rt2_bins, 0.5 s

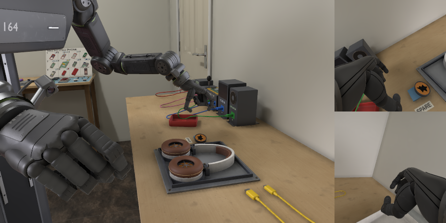R 478 -271 206, 62 24 -75, 76 -42 49, 10, tips 14 23 91, 15 56 91, 5 36 62, -8 34 56, -18 33 50. L 420 361 89, 14 -24 -96, -86 -51 0, 36, tips 12 -6 94, 12 -73 95, 5 -37 62, -9 -34 56, -18 -33 50. Base. Camera 603 -460 343, -33 90 -29, 94 34 -4

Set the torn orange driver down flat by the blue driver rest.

0 128 128 128 128 128 128 222 128 128 128 128 128 128 128 128 128 128 128 128 128 128 128 132 112 111 131 130 97 140 128 128 128 128 128 128 128 128 128 128 128 128 128 128 128 128 128 128
